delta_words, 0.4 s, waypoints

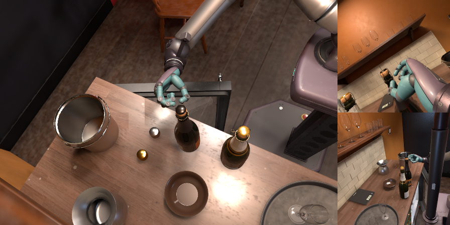R -66 656 290, 44 7 -89, -80 -41 -43, 6, tips 18 32 107, 18 62 108, 6 44 74, -10 40 66, -21 39 60. Camera 1855, -13 92 38, 99 14 0

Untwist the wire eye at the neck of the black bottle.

R right 5 near 1 tipaway 18 tipright 57 close 1t500500500i500500500m500500500r500500500l500500500
